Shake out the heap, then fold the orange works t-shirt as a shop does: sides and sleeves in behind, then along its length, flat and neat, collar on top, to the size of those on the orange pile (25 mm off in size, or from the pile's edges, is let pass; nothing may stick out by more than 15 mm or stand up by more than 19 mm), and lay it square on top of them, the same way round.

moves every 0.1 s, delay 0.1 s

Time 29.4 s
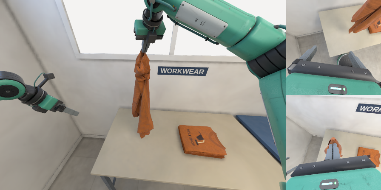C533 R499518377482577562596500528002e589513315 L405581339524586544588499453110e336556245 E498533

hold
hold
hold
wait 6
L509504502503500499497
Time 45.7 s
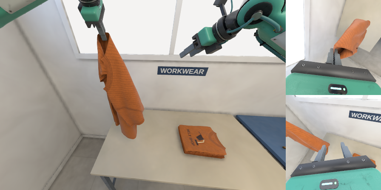C533 R546522362461560570588502547050e638537288 L454506376499582557502557418002e388505297 E498533

R518537495508492506500 L524493499
R517538496507493505500 L523494499
R516539497507493504500 L522495499
R515540497507493504500 L521495499
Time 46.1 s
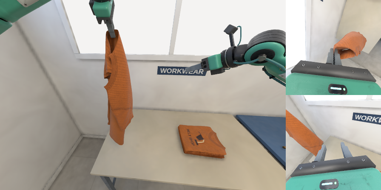C533 R554537361449547572582502557050e649552273 L464503376498582557502557418002e396502300 E498533

R515539497506494504500 L521495499
R514536497506495504500 L521496498
R510526497504496503500 L515497498e515495503
R504514498502498502500 L507498498
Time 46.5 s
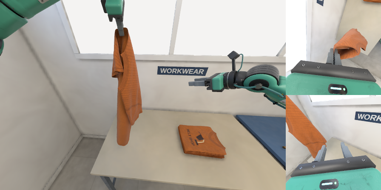C533 R561554360441538571577500564050e655560257 L474501377498582557502557418002e404500302 E498533

R499507499501499501500 L502498498
R498507499501500500500e500512501 L500499499e504501501
R499505499501500500500e499515501 L501499499
hold
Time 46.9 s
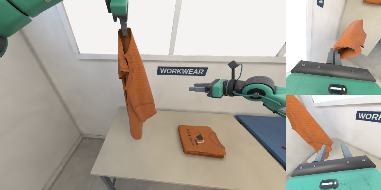C533 R562559360438534571576500566050e656562254 L477501377499582557502557418002e407499302 E498533

hold
hold
hold
R498499498
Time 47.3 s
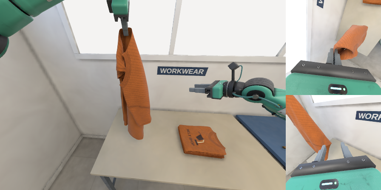C533 R563560360438534571576500565050e656564253 L477501377498582557502557418002e407499302 E498533

hold
L497499499
L496499499
hold
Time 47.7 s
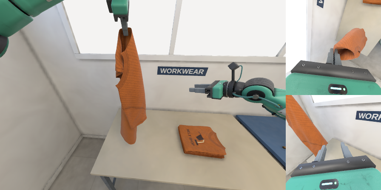C533 R563560360438534571576500565050e656564253 L477501377499582557502557418002e407499302 E498533

hold
hold
L498460498
L498427498
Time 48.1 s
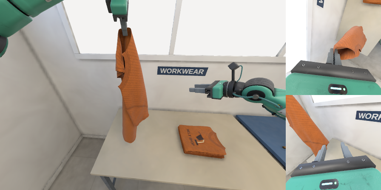C533 R563560360438534571576500565050e656564253 L476501377499582557502557418002e407499302 E498533

L500438495
L501483495e512492495
L498534499e479513506
L494573501e459530516
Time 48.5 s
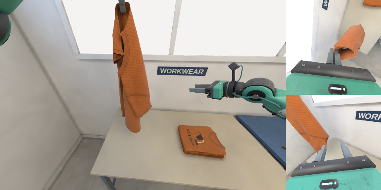C533 R563560360438534571576500565050e656564254 L476482377498582557502557418002e417491299 E498533

L493596502e455540520
L496577500e470531515
L500538496
L503485494
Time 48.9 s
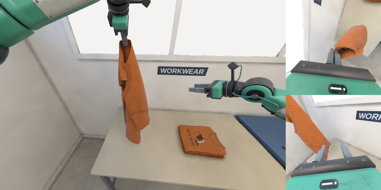C533 R563560360438535571576500566050e657564253 L476514377499582558502558418002e402504304 E498533

L503439494
L502410496e543465486
L499408497e552463483
L498442498e537477488
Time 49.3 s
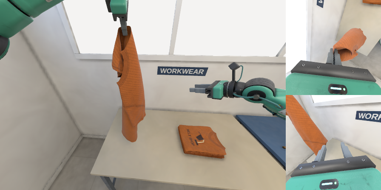C533 R563560360438534571576500565050e656564253 L476496377499582557502557418002e409497301 E498533

L497484499
L495535502
L494574501e459531517
L495595500e455538518
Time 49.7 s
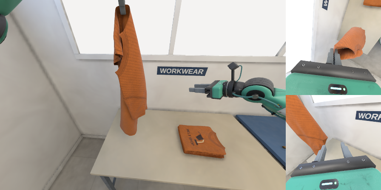C533 R562560360438534571576500565050e655564254 L476487377498582558502558418002e413493300 E498533

L498577498e469531514
L501537496
L502487495
L502440496
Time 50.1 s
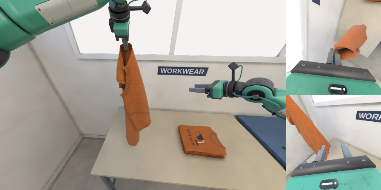C533 R563560360438534571576500565050e657564253 L476517377499582558502558418002e401505304 E498533

L500411497e543465486
L499409497e552463482
L498440497e538476488
L498483498e512494498
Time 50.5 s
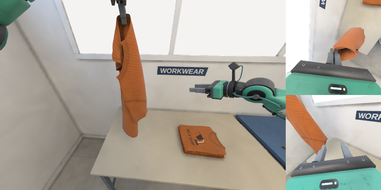C533 R563560360438534571576500565050e656564253 L476487377499582557502557418002e415493299 E498533

L496536501e478515510
L494574502e458531517
L494594501e456539519
L497577498e470532515
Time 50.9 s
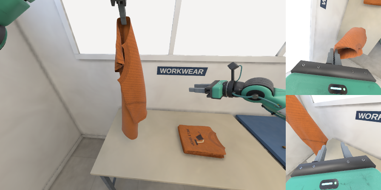C533 R562560360438534571576500566050e656564254 L476496377498581558502558419002e408497301 E498533

L501540496e487517508
L503491495e505497501
L502454495e519483495
L500448496e522481493
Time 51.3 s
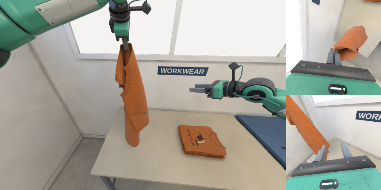C533 R563560360438534571576500565050e657564253 L477515377499582557502557418002e402504304 E498533

L498469497500500500500
hold
hold
hold
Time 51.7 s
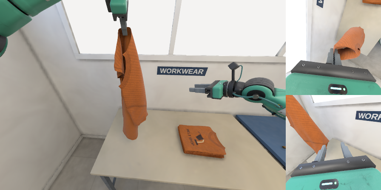C533 R563560360438534571576500565050e656564254 L476501377498582557502557418002e406499302 E498533

L499499498
hold
L502498496
L501498497
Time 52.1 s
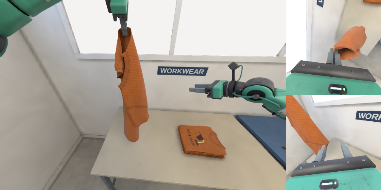C533 R563560360438534571576500565050e656564253 L476501377498582557502557418002e407499302 E498533

hold
hold
hold
hold
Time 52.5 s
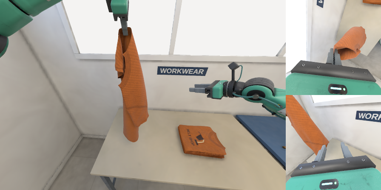C533 R563560360438534571576500565050e656564254 L477501377498582557502557418002e407499302 E498533

hold
hold
hold
hold
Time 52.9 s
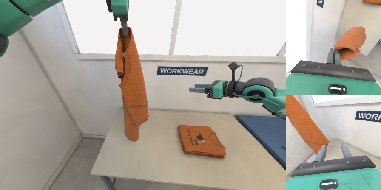C533 R563560360438534571576500565050e656564253 L477501377498582557502557418002e407498302 E498533

hold
hold
hold
hold
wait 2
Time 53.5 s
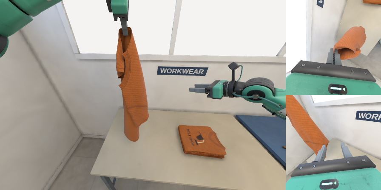C533 R563560360438534571576500565050e656564253 L477501377498582557502557418002e407499302 E498533

hold
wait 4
R498500498499500501500e498509504 L499499498500499499500
R499501498498500503500e497519506 L499499498499497497500
R500503499497501503500e498518505 L498499498499497496500
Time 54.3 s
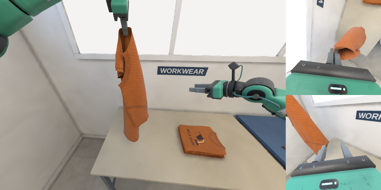C533 R563560360438534571576502566050e656565254 L477501377499582557504557418002e407498302 E498533

R501503499498501503500 L498499498499497496500
R499504498496503506500 L498499497498494494500
R497509497492504510500 L497499497497489490500
R496511497490505512500 L498499497496486487500
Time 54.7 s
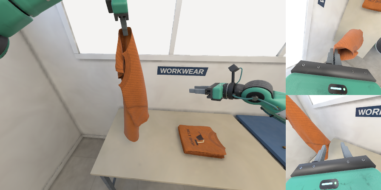C533 R563563360438534571577511563050e656569253 L477501376501584555514554417002e407499302 E498533

R497513497489506513500 L498499498496486486500
R497513497489506513500 L498499499496486486500
R496513497489506513500 L497499498496486486500
R495513497489506512500 L498499498496486486500
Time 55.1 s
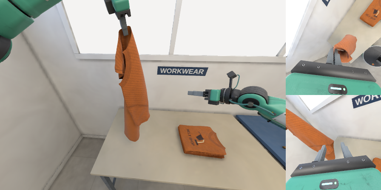C533 R562568359437533570577535553050e656569252 L477501377506586551541544420002e406500303 E498533

R495513497489506512500 L498498498497486486500
R496514497489506512500 L498499498497486487500e497502500
R496514497490506513500 L499499498496487487500
R495514496490506513500 L499498498496487486500
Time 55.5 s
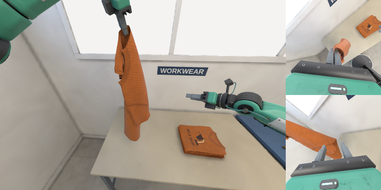C533 R561574359437533571573556539050e657570251 L476501377513587548563530429002e405502304 E498533

R495513496490506512500 L499498498496486486500
R495513497489506512500 L499499498496486486500
R494515497489506513500 L499499498496486486500
R494515496489506513500 L499498498496486487500
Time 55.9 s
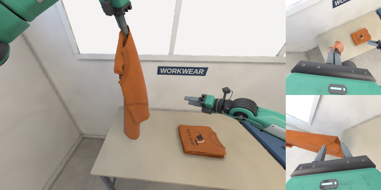C533 R559580358437532571564573524050e656571250 L477501377521586546580512442002e402503304 E498533

R495515496489506513500 L499498498496486488500
R495515496489505513500 L499498498496485489500e499499499
R493517495489505514500 L499498498495484491500
R492518495488506515500 L499497498495483492500
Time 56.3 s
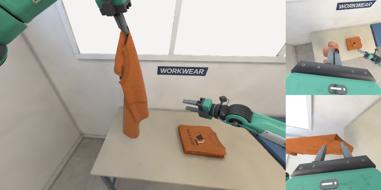C533 R558587357437531571549587507050e656573250 L477501377525585546592495460002e401504304 E498533

R491518495488506515500 L499497498495483492500
R491518495488506514500 L498498498495483492500
R491518495489506514500 L498498499494483492500
R490519494488506515500 L498497498494483491500
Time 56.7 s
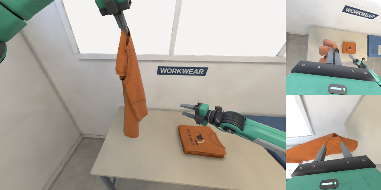C533 R554595356436529571530595488050e656577251 L477500377523586545597482484002e402503303 E498533

R490519494488506515500 L498496498494483491500
R490519494488506514500 L498496498495483492500e504495499
R490519495489505514500 L499497498495483492500e505495498
R490519495489505514500 L499497497495483492500
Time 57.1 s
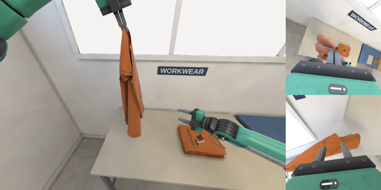C533 R551604354436528571508595470050e654586251 L477500377523587544595470510002e403502303 E498533

R490519495488506515500 L498497498494483492500
R489517495488506515500 L498496498494483492500
R490517495488506514500 L498497498495483492500
R490517496488506514500 L499497498495483492500
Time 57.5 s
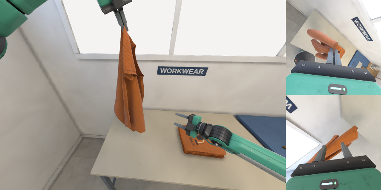C533 R547612353436526572485588454050e650599249 L477499377522588542585462535002e405500302 E498533

R491517496488505514500 L499497498495483492500
R491517496488505514500 L499497498495482492500
R491515496488505513500 L498497498496482493500e504495498
R490516496487505514500 L498497498495483493500
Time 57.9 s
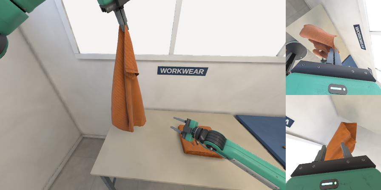C533 R544619352436526572464573442050e645611246 L477498377522589541569456558002e406499302 E498533

R490515496487505514500 L498497498495483493500
R491516496488505514500 L498497498495483493500
R491515497488505514500 L498497498496482493500
R491515497488505514500e483522494 L498497498496482492500
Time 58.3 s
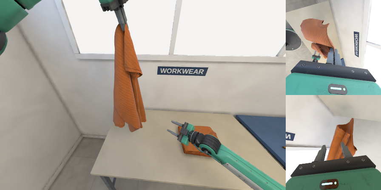C533 R540626351436526572447552434050e638622243 L477497377520590540548456576002e408498302 E498533

R491515496487505513500e483521494 L499497498495482492500
R491515496487505513500e481521493 L498498498495483493500
R491514497487505514500e480521492 L499498498495483493500
R491514497488505514500e480520492 L499497498496483493500
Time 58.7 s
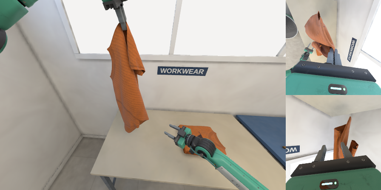C533 R537633350436526572434528430050e631631239 L477497377520590539522458588002e409497301 E498533

R490514497488505513500e480519492 L499497498496482493500
R492512497490505511500e482516494 L498497498496485494500
R494508498493504508500e487511496 L498498498497489495500
R496504499496502505500e492507499 L498498498498494497500
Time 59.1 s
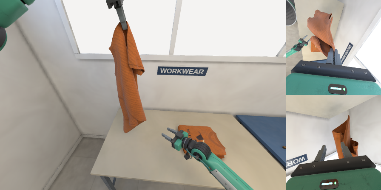C533 R534639349436526572426504433050e623638235 L477496377520591537497462593002e410496301 E498533

Re496503501
L499499498
R500499498500500500500
hold
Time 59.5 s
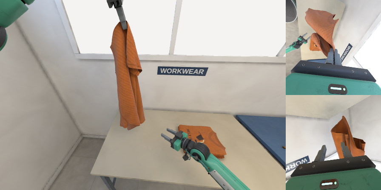C533 R533639349436526572425500434050e621640234 L477496377520591537494464593002e411496301 E498533

hold
R498498499
R497498500 L497499498
hold
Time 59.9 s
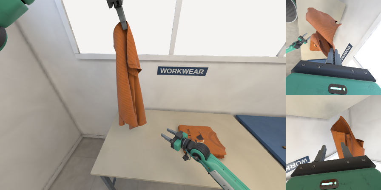C533 R533639349436526572425500434050e621640234 L477496377520591537494463593002e410496301 E498533

hold
hold
hold
hold
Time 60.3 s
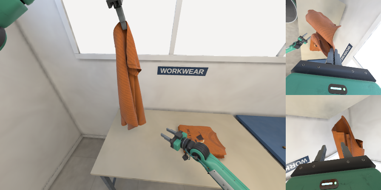C533 R533639350436526572425500434050e621640234 L477496377520591537494463593002e410496301 E498533

hold
hold
hold
hold
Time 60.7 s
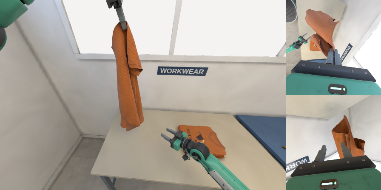C533 R533639350436526572425500434050e621640234 L477496377520591537494463593002e410496301 E498533

hold
hold
hold
hold
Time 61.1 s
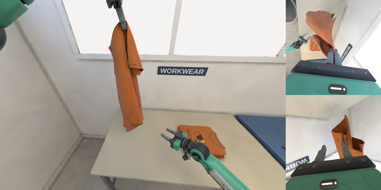C533 R533639350436526572425500434050e621640234 L477496377520591537494463593002e410496301 E498533

hold
hold
hold
hold
